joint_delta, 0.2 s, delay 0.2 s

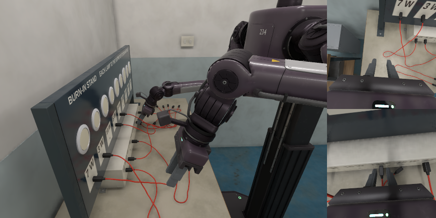R joints 12 20 -7 78 -26 -52 35, 615 -284 61, 53 0 -85, 0 -100 0, 26. L joints 41 82 -43 121 -71 -20 121, 466 346 258, 41 0 -91, 0 -100 0, 30. Torso joints 849. Base. Camera 495 669 596, -3 -90 -43, -100 3 -1

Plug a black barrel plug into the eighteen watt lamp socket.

R467502539556441486511499 L500501500501501500500500 B500500500
